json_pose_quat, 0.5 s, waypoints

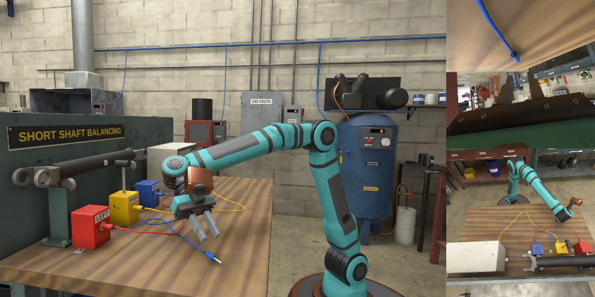R 526 554 60, -62 53 -58, -65 -76 0, 29. Base. Camera 356 1171 351, 22 -97 -11, -98 -22 2
{"arm": {"position": [0.526, 0.554, 0.060], "rotation": [0.160, -0.833, 0.307, 0.432], "gripper": 0.029}, "base": [0.000, 0.000, 0.000]}

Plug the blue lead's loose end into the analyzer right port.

{"arm": {"position": [0.528, 0.557, 0.018], "rotation": [0.150, -0.839, 0.290, 0.436]}}
